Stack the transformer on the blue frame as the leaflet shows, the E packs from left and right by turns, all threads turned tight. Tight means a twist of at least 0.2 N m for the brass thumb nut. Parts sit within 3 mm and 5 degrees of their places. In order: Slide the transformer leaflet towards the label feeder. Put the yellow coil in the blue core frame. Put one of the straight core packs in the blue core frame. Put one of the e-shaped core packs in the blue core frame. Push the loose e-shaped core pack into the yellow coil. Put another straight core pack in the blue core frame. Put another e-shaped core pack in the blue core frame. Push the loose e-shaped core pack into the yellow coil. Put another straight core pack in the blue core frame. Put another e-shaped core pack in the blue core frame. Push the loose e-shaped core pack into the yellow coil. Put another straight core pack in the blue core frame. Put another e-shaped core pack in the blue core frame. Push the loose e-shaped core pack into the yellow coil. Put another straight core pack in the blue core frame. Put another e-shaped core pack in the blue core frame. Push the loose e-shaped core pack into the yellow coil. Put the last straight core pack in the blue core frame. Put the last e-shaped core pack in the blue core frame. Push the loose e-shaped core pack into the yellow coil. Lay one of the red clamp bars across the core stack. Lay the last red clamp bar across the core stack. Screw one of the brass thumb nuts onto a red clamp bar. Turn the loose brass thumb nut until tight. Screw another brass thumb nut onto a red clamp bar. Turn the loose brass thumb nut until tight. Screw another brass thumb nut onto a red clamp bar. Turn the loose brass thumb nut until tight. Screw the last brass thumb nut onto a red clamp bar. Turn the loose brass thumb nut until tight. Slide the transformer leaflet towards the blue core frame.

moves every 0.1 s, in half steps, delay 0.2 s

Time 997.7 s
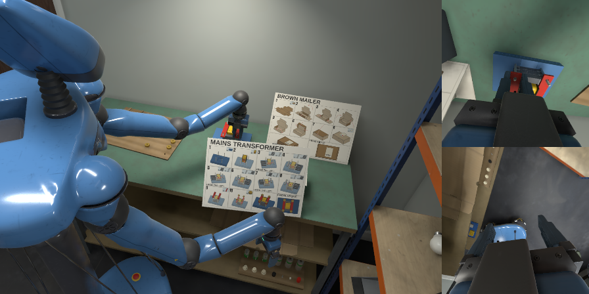C540 R551776415500600500537500407094e477734390 L529744559501600506403499526023e461699515

L498510496496498500500
L500508496
L502502498
L500504500
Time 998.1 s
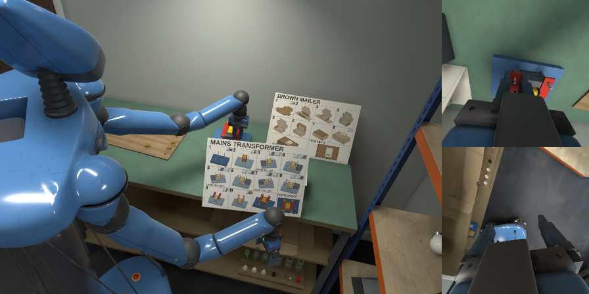C540 R552776415500600500537500407094e477734390 L529746559500600500403500525023e461696518

L496504502
hold
L498504500
hold
